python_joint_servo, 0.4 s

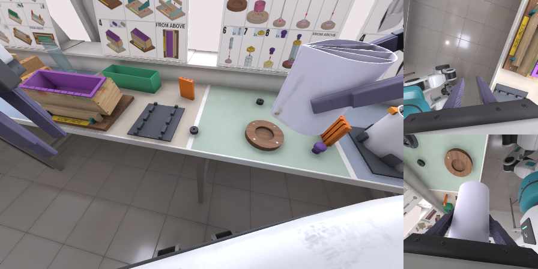R joints 140 105 -97 127 -47 81 158, 321 -268 238, 41 70 -59, -87 50 0, 90. L joints 123 55 -99 111 114 -100 -33, 390 250 143, 0 0 -100, 100 1 0, 40. Torso joints 234. Base. Head -13 50. Camera 145 -18 379, 63 -14 -77, -22 -97 0
right.servo_j([2.451, 1.826, -1.685, 2.225, -0.826, 1.417, 2.756])
right.gripper.move(0.090)
left.servo_j([2.145, 0.968, -1.728, 1.941, 1.990, -1.749, -0.578])
left.gripper.move(0.040)
torso.move(0.234)
base.move(0.000, 0.000, 0.000)
head.move(-0.227, 0.873)

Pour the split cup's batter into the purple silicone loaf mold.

right.servo_j([2.451, 1.811, -1.648, 2.283, -0.810, 1.385, 2.826])
right.gripper.move(0.080)
left.servo_j([2.145, 0.970, -1.728, 1.943, 1.990, -1.748, -0.578])
head.move(-0.224, 0.872)
